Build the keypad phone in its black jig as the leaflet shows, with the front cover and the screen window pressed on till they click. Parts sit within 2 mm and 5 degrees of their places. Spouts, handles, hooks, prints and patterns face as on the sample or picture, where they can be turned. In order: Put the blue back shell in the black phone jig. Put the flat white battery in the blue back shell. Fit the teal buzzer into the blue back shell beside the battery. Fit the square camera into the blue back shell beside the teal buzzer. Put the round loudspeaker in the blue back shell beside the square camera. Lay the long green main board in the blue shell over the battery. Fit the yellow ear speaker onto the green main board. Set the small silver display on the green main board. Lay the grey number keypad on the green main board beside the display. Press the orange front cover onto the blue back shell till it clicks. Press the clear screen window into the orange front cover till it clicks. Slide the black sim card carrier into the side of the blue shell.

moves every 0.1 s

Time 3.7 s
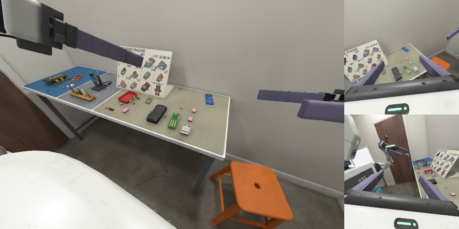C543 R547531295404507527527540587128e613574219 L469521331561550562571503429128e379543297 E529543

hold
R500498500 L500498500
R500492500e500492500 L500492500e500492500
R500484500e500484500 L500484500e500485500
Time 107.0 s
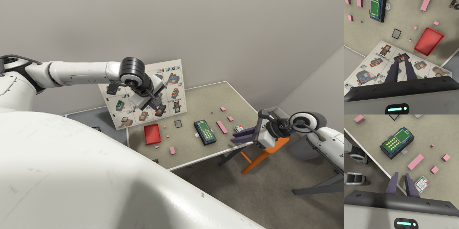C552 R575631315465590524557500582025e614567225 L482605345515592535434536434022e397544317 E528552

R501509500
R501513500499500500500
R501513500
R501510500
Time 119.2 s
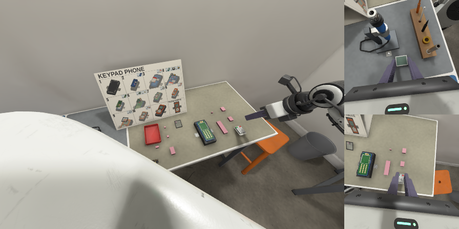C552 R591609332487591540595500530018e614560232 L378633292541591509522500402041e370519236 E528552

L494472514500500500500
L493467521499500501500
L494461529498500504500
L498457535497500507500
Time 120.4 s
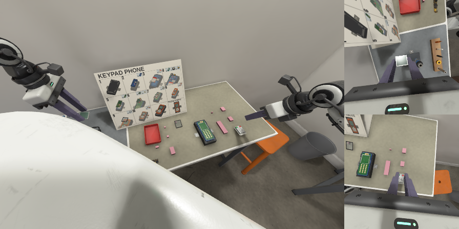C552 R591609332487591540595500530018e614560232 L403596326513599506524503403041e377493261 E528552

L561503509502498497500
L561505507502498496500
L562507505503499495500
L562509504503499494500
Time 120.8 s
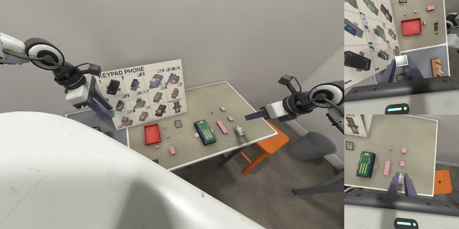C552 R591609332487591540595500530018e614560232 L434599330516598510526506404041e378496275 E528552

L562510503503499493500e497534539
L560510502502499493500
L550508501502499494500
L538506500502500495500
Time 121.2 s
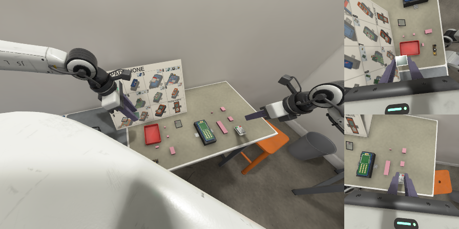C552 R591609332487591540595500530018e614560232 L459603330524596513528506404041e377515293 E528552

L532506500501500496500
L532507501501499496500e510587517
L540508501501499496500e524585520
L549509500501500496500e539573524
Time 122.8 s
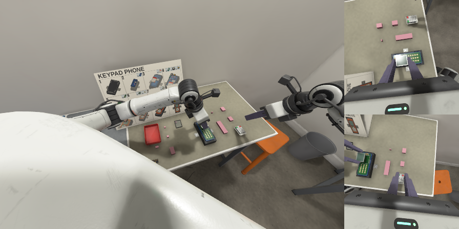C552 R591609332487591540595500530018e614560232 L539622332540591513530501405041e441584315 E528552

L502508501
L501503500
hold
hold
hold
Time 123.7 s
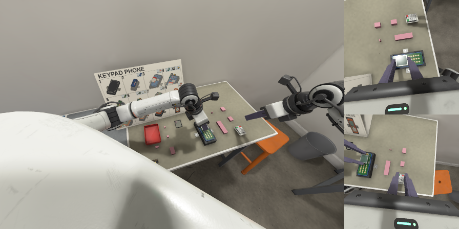C552 R591609332487591540595500530018e614560232 L540627332541590512529500404041e441585314 E528552

L500503501
L500503500
hold
hold
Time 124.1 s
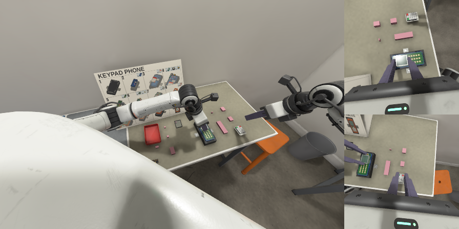C552 R591609332487591540595500530018e614560232 L540628333541590512529500404041e440585314 E528552

hold
L500500500500500500510
L500500500500500500505
hold
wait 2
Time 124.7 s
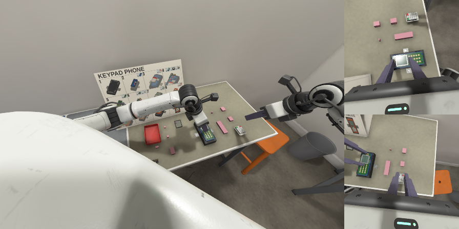C552 R591609332487591540595500530018e614560232 L540628333541591512529500404046e440585314 E528552

hold
hold
hold
R500505500500500500529 L500494500
R500512500 L500488500
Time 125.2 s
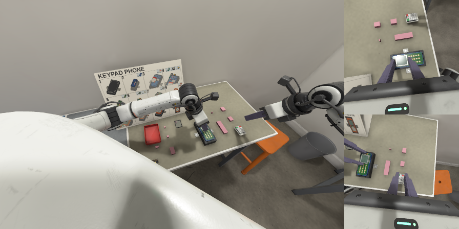C552 R591610332487591540595500530018e614561232 L540626333541590512529500404046e441585314 E528552

R500521500 L496484501
R500529500 L490482502500499500500
R499529500 L477483504498495501500
R499526500 L464487506496490502500
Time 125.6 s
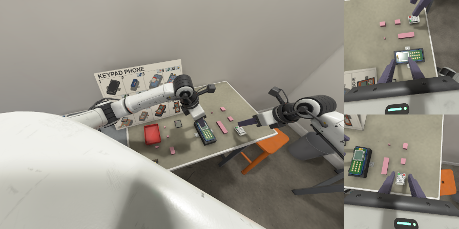C552 R591622332487591540595500530047e612565231 L533619334539591513534498406046e437582316 E528552

R500519500501500500500 L452492507496486503500
R500512500 L444495506496482504500e461497493
R500506499 L440498505496481504500e458496490
L438499504496481504500e455492488
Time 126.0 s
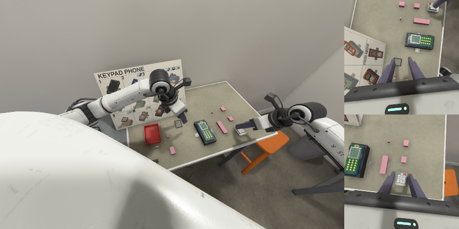C552 R591627332487590541595500530047e611567230 L508616337531594517558495419046e420580314 E528552

R500500500 L437499504497480504500
L438500502498480505500
L438501501498480505500
L437501501499481505500
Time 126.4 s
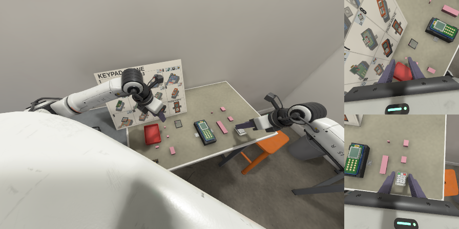C552 R591627332487590541595500530047e611568230 L480616338519596522580497440046e399572306 E528552

L437500499499481505500
L439500498499481505500
L449500498499485504500
L460500499499488503500
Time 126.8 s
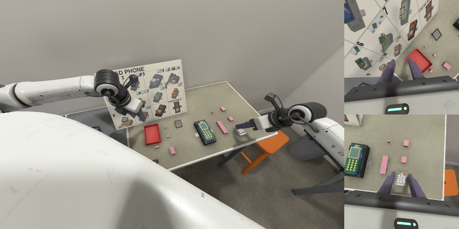C552 R591627332487590541595500530047e611568230 L456616337508597524593502463046e380550298 E528552

L466499499499490503500
L462499497499489504500e499417496
L450499495498486504500e506422487
L441498496499483503500
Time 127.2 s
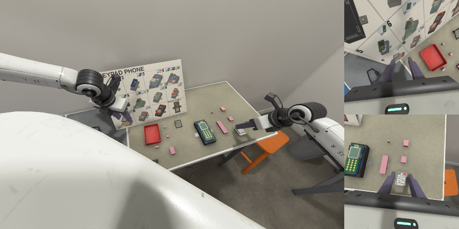C552 R591627332487590541595500530047e611568230 L436616335498597523598506482046e379514295 E528552

L438499495499482503500
L438499493499482503500
L438499491499483503500
L439499490498483502500
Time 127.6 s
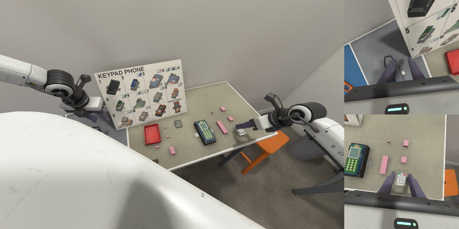C552 R591627332487590541595500530047e611568230 L408616332489597520599509509046e382494284 E528552

L440499489497483501500
L440499489497483500500
L441499488497484499500
L442498486497484499500
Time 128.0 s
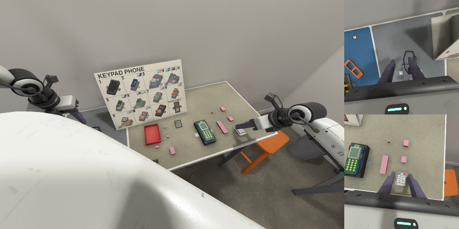C552 R591627332487590541595500530047e611568230 L385615328486598513595509531046e384488276 E528552

L442498485497484498500
L442498484497484497500
L444499482497485496500
L445499480497485496500
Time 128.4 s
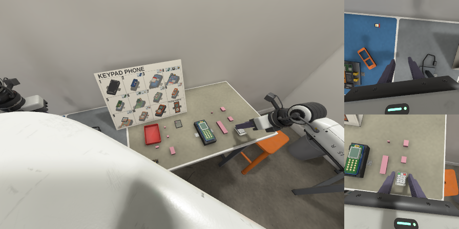C552 R591627332487590541595500530047e611568230 L356614319490599505583505555046e379492267 E528552

L445499479498485496500
L446498478498486496500e487521485
L447498476498486496500
L451498475498487496500
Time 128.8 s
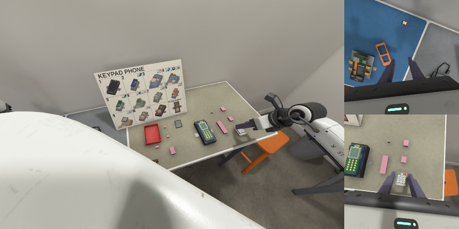C552 R591627332487590541595500530047e611568230 L332614309497600501569501572046e373501261 E528552

L457498476499490497500
L465499479499493499500
L473499482499495499500
L480499485
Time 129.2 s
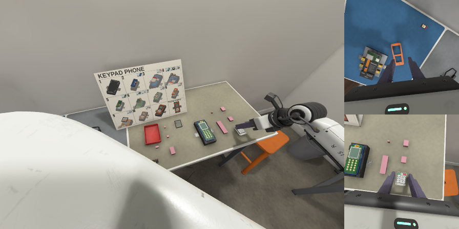C552 R591627332487590541595500530047e611568230 L318613300501600500561499579046e370509260 E528552

L486499488
L492499492
hold
L499500499
L499500500
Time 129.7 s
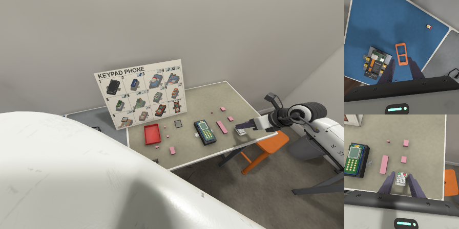C552 R591627332487590541595500530047e611568230 L315613297501600500562500579046e369510259 E528552

hold
hold
R500505500
R501509500
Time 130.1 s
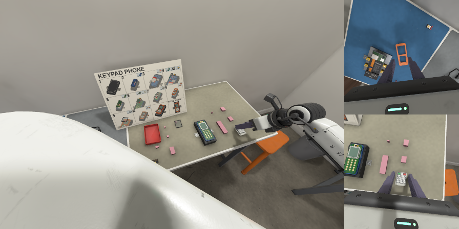C552 R591628332487590541595500530047e611568230 L315613297500600500562500579046e369510259 E528552

R501512500
R501512500499500500500
R500510500
R500507500
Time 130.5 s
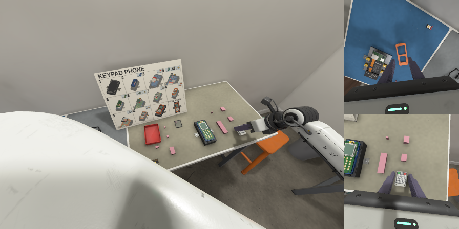C552 R591633332487591540595500530047e610569230 L315613297500600500562500579046e369510259 E528552

R500504500
hold
hold
R500500500500500500486
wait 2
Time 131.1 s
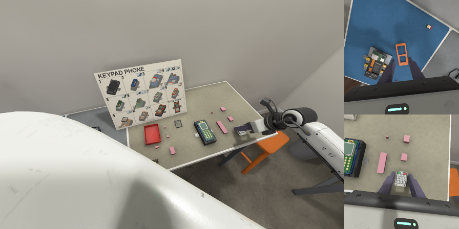C552 R591634332487591540595500530039e610570230 L315613297500600500562500579046e369510259 E528552

hold
R500500500500500500497
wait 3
R500495500
R500489500
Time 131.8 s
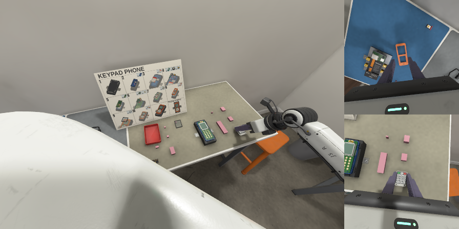C552 R591633332487591540595500530035e610569230 L315613297500600500562500579046e369510259 E528552

R497483499
R493481498
R482484496500501499500
R469490494500501498500
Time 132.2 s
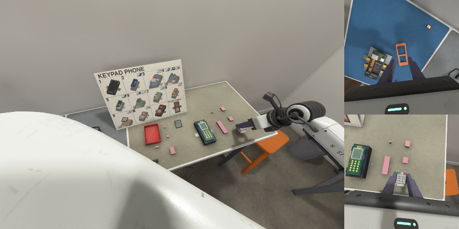C552 R587625331488591540596500529035e611567230 L315613297500600500562500579046e369510259 E528552

R457496492500500498500
R449499490500500498500
R445496490500499500500
R446491491500499502500
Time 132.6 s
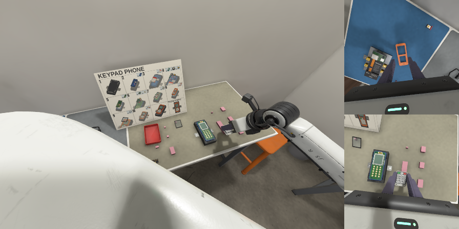C552 R565623327490591541596497529035e608570234 L315613297500600500562500579046e369510259 E528552

R453489491499499502500
R461491492499499502500
R470499494
R478507496
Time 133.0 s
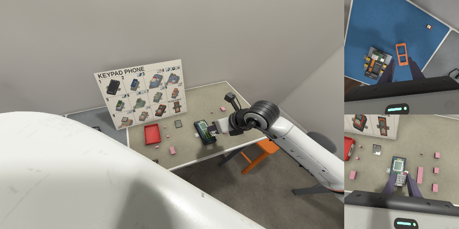C552 R548620323488591540595500530035e603572239 L315613297500600500562500579046e369510259 E528552

R488511498500500501500
R495511499
R499507499
R500502500
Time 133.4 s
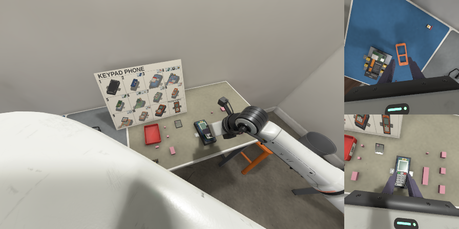C552 R544625323487591540595500530035e601574239 L315613297500600500562500579046e369510259 E528552

hold
hold
hold
R500503500
R500507500
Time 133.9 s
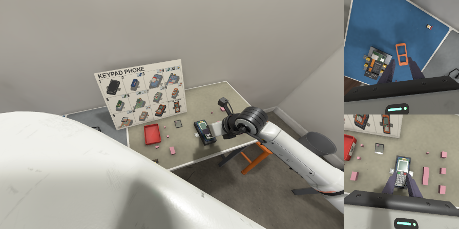C552 R544626323487591540595500530035e601575239 L315613297500600500562500579046e369510259 E528552

R500508500500501500500
R500506500
R500504500
R500503500
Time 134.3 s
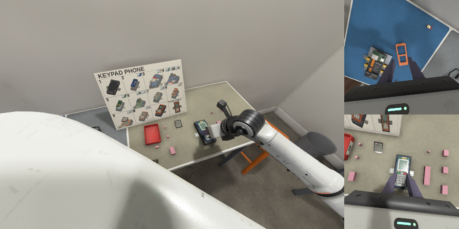C552 R544628323487591540596500529035e600576238 L315613297500600500562500579046e369510259 E528552

hold
hold
hold
R500500500500500500505
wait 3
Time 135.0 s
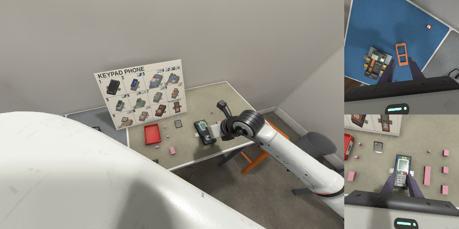C552 R544628323487591540596500529040e600576238 L315613297500600500562500579046e369510259 E528552

hold
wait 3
R500495500 L500505500500499500515
R501489499 L500511499
R502483498 L500519499
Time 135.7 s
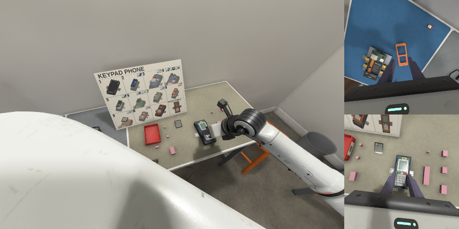C552 R544626323487591540596500530040e601575239 L315615297501600500561500579046e369512260 E528552

R505480495 L500526499
R513481486499502499500 L501527498500500501500
R523482477499505497500 L500523499
R531484468498508496500 L500517499
